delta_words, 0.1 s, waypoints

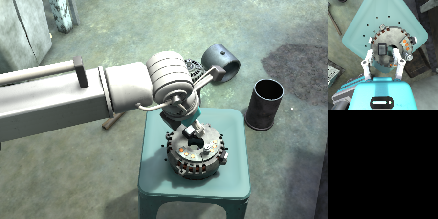R 49 582 422, 24 95 21, 66 0 -75, 42. Camera 1165, -1 78 62, 100 1 0

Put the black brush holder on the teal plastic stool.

R down 22
